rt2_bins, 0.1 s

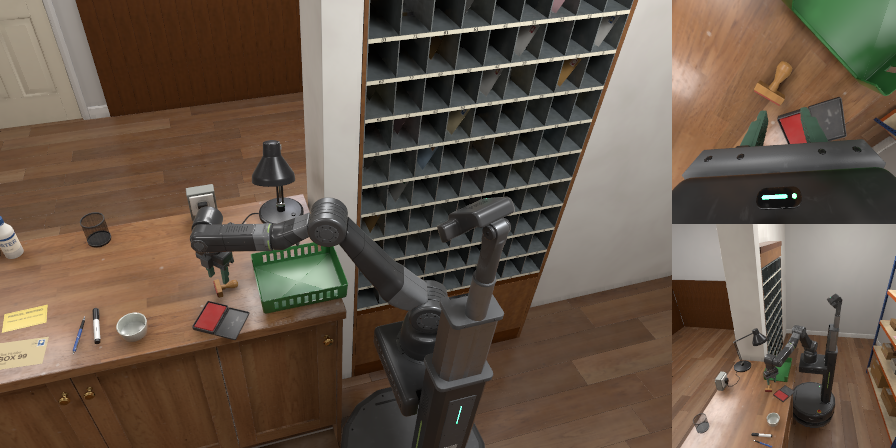R 342 593 97, 0 0 -100, -72 -69 0, 47. Camera -921 558 1385, 72 -20 -66, -26 -96 0

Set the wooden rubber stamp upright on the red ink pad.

0 132 122 126 128 128 104 116
